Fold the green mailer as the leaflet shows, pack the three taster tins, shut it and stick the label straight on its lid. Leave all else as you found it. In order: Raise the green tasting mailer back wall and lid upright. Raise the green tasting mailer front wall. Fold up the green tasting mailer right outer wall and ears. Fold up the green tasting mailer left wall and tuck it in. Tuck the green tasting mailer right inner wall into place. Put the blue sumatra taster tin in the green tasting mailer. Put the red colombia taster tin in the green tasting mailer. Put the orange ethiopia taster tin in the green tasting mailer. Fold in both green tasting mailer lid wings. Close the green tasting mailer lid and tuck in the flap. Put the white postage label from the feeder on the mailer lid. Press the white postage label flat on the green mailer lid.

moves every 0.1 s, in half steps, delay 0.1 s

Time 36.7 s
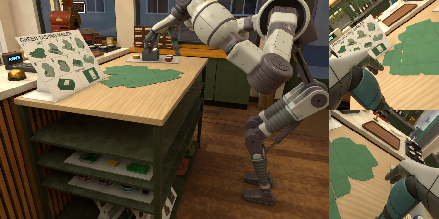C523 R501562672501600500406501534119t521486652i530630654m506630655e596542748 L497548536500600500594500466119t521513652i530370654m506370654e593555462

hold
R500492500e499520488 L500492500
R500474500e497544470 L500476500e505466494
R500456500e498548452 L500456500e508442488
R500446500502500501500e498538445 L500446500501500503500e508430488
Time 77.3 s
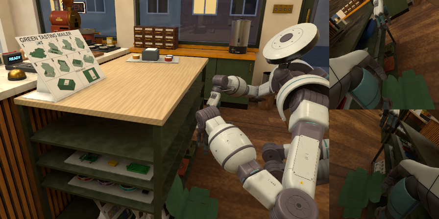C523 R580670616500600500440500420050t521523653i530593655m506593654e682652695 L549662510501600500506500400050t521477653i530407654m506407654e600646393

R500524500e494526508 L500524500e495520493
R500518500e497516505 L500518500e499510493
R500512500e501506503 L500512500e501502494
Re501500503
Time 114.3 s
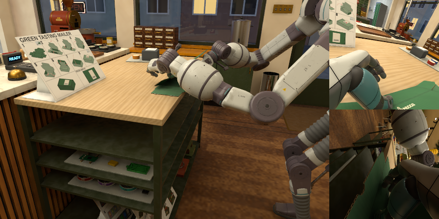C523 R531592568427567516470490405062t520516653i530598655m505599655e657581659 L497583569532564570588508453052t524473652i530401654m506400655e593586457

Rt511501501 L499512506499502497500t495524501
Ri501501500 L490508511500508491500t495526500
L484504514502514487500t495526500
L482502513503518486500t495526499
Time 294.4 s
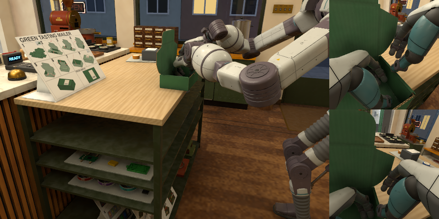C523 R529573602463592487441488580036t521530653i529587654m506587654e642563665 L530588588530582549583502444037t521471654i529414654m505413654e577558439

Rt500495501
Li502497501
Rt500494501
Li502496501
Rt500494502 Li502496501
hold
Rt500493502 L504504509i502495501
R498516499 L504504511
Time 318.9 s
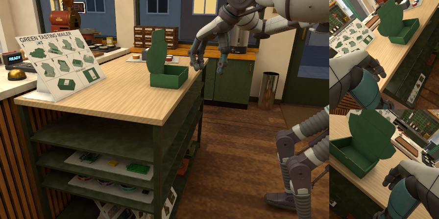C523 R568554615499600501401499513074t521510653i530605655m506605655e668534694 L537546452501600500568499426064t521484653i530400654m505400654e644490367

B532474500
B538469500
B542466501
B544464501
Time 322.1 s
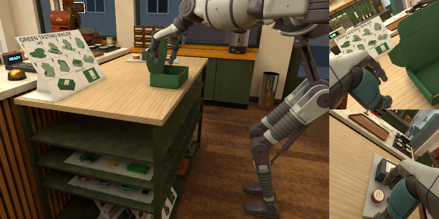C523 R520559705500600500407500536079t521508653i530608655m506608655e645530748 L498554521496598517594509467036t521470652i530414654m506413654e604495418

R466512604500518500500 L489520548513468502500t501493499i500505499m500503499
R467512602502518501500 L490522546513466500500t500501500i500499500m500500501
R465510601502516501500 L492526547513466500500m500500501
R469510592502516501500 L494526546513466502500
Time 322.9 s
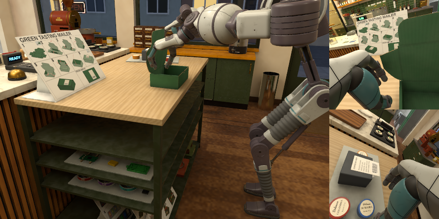C523 R510563737501600500415501552079t521508653i530608655m506608655e643531747 L494564540483594531598512516037t521471653i530413654m505414655e587509425

L500520527506480501500
L498508513502492501500
hold
L501500498
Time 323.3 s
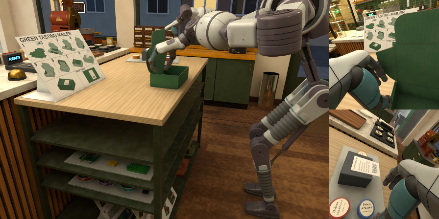C523 R510563737500600500415500552079t521508653i530608655m506608655e643531747 L494567545478592533595512528037t521471653i530413654m505414655e580517429

hold
hold
hold
R497502501
hold
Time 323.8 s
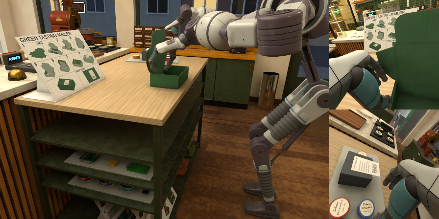C523 R510563737500600500415500552079t521508653i530608655m506608655e643531747 L494567545478592533595512528037t521471653i530413654m505414655e580517429

hold
hold
R502524492
R503548486
R504564479e508516497 L499502502
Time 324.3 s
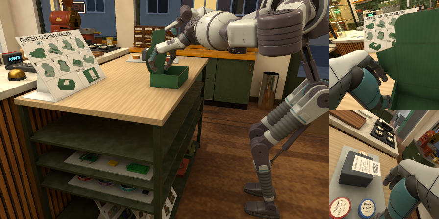C523 R510566736500600500415500552079t521508653i530608655m506608655e643531747 L494567545478592533595512528037t521471653i530413654m505414655e580517429

R501564480e506516496
R500576487e507522495
R500586496e508528493
R502574501e508524493
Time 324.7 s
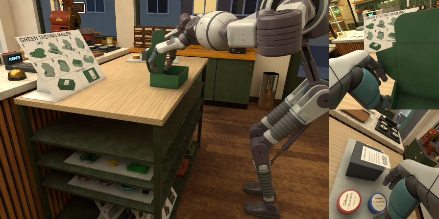C523 R510581733500600500415500552079t521508653i530608655m506608655e644535746 L494568545478592533595512528037t521471653i530413654m505414655e580517429

R499546502e504514496
R500520500
hold
hold
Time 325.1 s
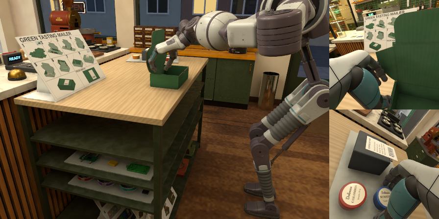C523 R510589733500600500415500552079t521508653i530608655m506608655e645539745 L494568545479592532595512528037t521471653i530413654m505414655e580517429

Rt500502500i500498500m500498500
Rt500505500i500495500m500495500
Rt500509500i500492500m500491500
Rt500511500i500490500m500490500
Rt500511500i500489500m500489500
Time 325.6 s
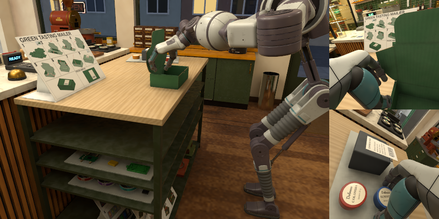C523 R510589733500600500415500552070t521513653i530603655m506603655e645539745 L494568545478592532595512528037t521471653i530413654m505414655e580517429

Rt500510500i500489500m500489500
Rt500509500i500495500m500494500
Rt500500499i500499499m500499499
Rt500506499i500497499m500499499
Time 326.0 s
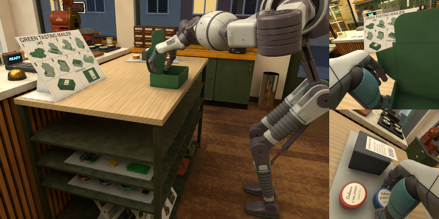C523 R510589733500600500415500552052t521521654i530593655m506593655e645539745 L494568545478592533595512528037t521471653i530413654m505414655e580517429

Rt501511498i500492499m500496498
Rt501513498i500492499
Rt501515498i500490499m500494499
R500500500
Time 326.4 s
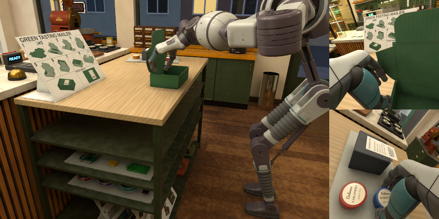C523 R510589733500600500415500552051t522521653i530593654m506593654e645539745 L494568545478592532595512528037t521471653i530413654m505414655e580517429

hold
hold
R500480500 L501514503
R500456500 L502526505
R500422500 L503534504e496506504
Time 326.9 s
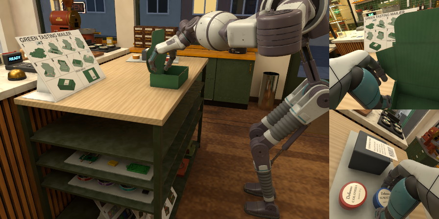C523 R510588733500600500415500552050t522521653i530592655m505592655e645538745 L494568545478592532595512528037t521471653i530413654m505414655e580517430

R499400497 L502532501
R504388484 L500530500
R508402462498496499500 L500536500
R511436429500492500500e487482503 L497536501t498501501
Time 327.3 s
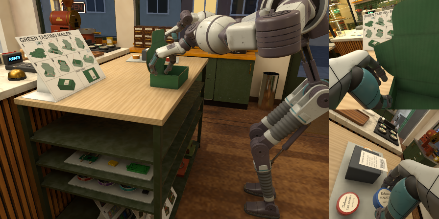C523 R511570732500600500415500552050t522521653i530592655m505592655e644533746 L494573546478592533595512528036t523470652i530413654m505414655e579518430

R510470404501488498500e488492501 Lt497503502
R514494388499486497500 L493532501t496505502
R515500386499486497500 Lt495506502
R516504385498486499500 Lt494507502
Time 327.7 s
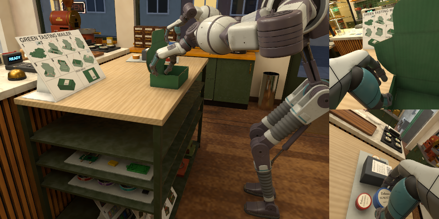C523 R514560714499600500411499546050t522521653i530592655m505592655e642531746 L495573545480592534595511528033t525467652i530413654m505414655e580518430

R516504385498484499500 Lt493508502
R516502385499484497500e469514486 Lt492508502
R517502387499486497500e462512486 L492532503t492509502
R516502385499486497500e455516482 L492522503t492510502
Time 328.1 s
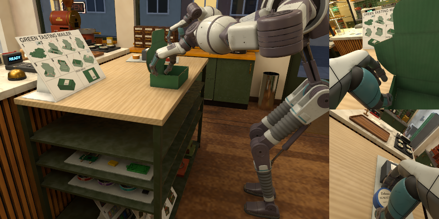C523 R519561691499600500407499536050t522521653i530592655m505592655e637535744 L495573545480592534595511528034t524467653i530413654m505414655e580518430

R517504386499486497500e453520478 L495512502t492510501
R516500385500486500500e448520474 L495500502t491510501
R518500388500486500500e446520470 L498490499t492510500
R521500387498486499500e441522466 L504474496
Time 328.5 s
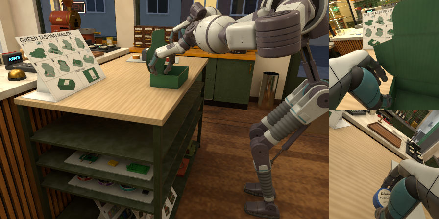C523 R523561668500600500404499527050t522521653i530592655m505592655e628538740 L494572546480592533595511528037t521471654i530413654m505414655e579518430

R523498388498486499500e438522462 L508462488499502502500m500499500
R523498388500486500500e435522456 L510462476495514502500t504500499i500496500m500496499
R523502388501486498500e432522452 L508472462488526501500t506500499i500493500m500492499
R519502386499486497500e429520446 L508478453485534499500t506504500i500490501m500490500
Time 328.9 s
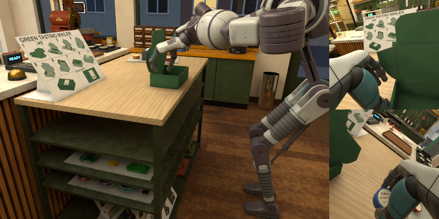C523 R528560646499600500402499518050t522521653i530592655m505592655e615543732 L495566543480593532596512525046t516478654i530412654m505412655e582514428

R513502386498486499500e425520440 L508480453486536497500t503507500i500490500m500490500
R500502386500486500500e420518433 L510478454487536498500
R486504385500486500500e417516425 L510476454487536498500
R472504387500486500500e418510418 L508476453487536500500
